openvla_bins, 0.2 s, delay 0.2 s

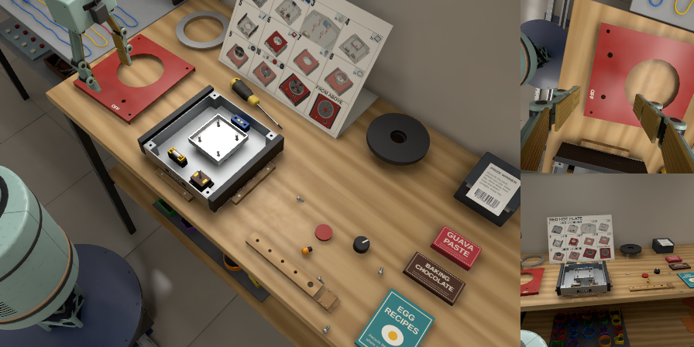R -378 -259 1169, 3 56 82, 56 -69 45, 98. Base. Camera 947, 0 -55 -84

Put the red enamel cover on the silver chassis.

126 135 141 128 129 129 143 128 128 128
